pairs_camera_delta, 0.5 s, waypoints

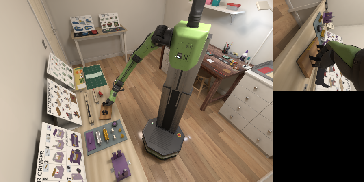R -272 118 1165, -73 59 35, 17 65 -74, 0, tips 14 40 124, 23 53 126, 6 53 126, -10 43 56. Base. Camera 940, 0 -73 -69

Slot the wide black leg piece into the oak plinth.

position x=+0 y=+2 z=+0 rotation rx=-0.2 ry=+0.0 rz=+0.0 grip=+1 thumb thumb_x=+0 thumb_y=+14 thumb_z=-5 index index_x=-1 index_y=-7 index_z=-3 middle middle_x=+0 middle_y=-7 middle_z=-3 ring ring_x=+0 ring_y=+0 ring_z=+0 | base forward=+0 left=+0 turn_left=+0.0
